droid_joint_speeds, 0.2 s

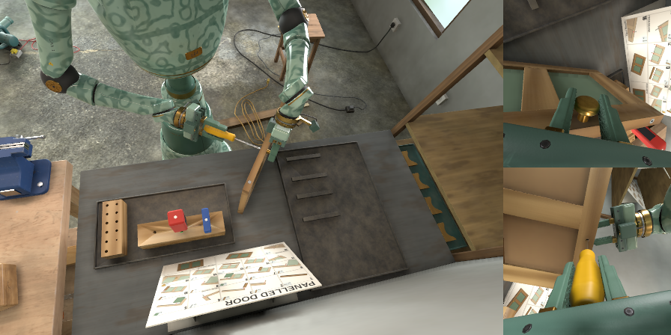R joints -7 26 -47 101 59 26 7, 371 -56 233, 86 51 0, -22 37 90, 31. L joints 48 15 -57 74 74 -83 -82, 527 32 233, 23 -36 -91, 45 -79 42, 30. Torso joints 558. Base. Camera 743 -330 961, -27 34 -90, 62 78 11

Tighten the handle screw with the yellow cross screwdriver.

[0.37, 0.23, -0.55, -0.06, 0.28, 0.55, 1.86, 0.81, 0.00, 0.00, 0.00, 0.00, 0.00, 0.00, 0.00, 1.00, 0.000, 0.000, 0.000, 0.00]
